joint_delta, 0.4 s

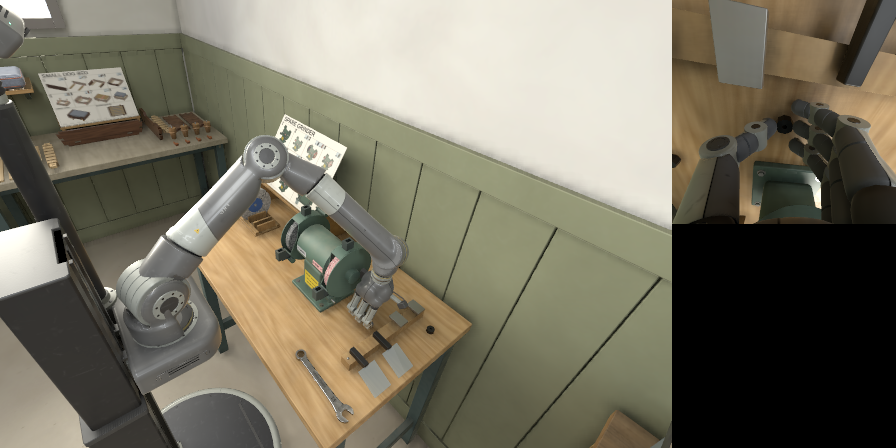R joints -13 51 -48 98 31 70 96, 584 -173 29, -3 13 -99, -99 -14 1, 21, tips 0 -22 176, 30 18 178, 0 22 178, -30 19 178. Torso joints 760. Base. Camera 34 -645 882, 52 62 -58, 79 -61 5

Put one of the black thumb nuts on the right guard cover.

R459534458476527483621485t500503499i500500500m500495499r500500500 B500500500
